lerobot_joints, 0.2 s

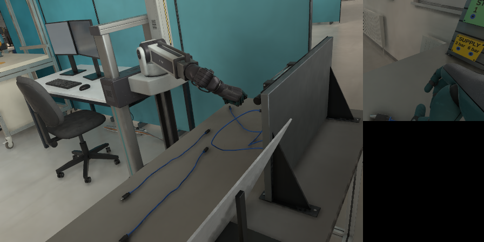R joints 17 83 48 47 -77 -48, 596 0 56, -22 40 -89, 85 53 3, 11, tips 18 27 104, 17 69 106, 6 36 86, -9 32 78, -18 32 70. Torso joints 633. Base. Camera 1387 -1028 592, -69 59 -42, 69 70 -15
{"j1.pos": 16.7, "j2.pos": 83.5, "j3.pos": 48.0, "j4.pos": 46.7, "j5.pos": -77.4, "j6.pos": -47.8, "grip.pos": 12, "thumb_x.pos": 17.6, "thumb_y.pos": 27.0, "thumb_z.pos": 103.9, "index_x.pos": 17.4, "index_y.pos": 68.9, "index_z.pos": 105.6, "middle_x.pos": 5.9, "middle_y.pos": 36.5, "middle_z.pos": 86.2, "ring_x.pos": -8.8, "ring_y.pos": 31.9, "ring_z.pos": 78.4, "little_x.pos": -18.1, "little_y.pos": 32.3, "little_z.pos": 70.0, "t1.pos": 632.8, "forward.pos": 0.0, "left.pos": 0.0, "turn_left.pos": 0.0}

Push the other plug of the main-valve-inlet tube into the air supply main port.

{"j1.pos": 15.7, "j2.pos": 83.4, "j3.pos": 51.8, "j4.pos": 45.7, "j5.pos": -84.3, "j6.pos": -52.6, "grip.pos": 12, "thumb_x.pos": 17.7, "thumb_y.pos": 26.9, "thumb_z.pos": 104.0, "index_x.pos": 17.3, "index_y.pos": 68.6, "index_z.pos": 105.6, "middle_x.pos": 5.8, "middle_y.pos": 36.7, "middle_z.pos": 86.4, "ring_x.pos": -9.0, "ring_y.pos": 31.2, "ring_z.pos": 77.3, "little_x.pos": -17.8, "little_y.pos": 32.7, "little_z.pos": 70.3, "t1.pos": 632.8, "forward.pos": 0.0, "left.pos": 0.0, "turn_left.pos": 0.0}
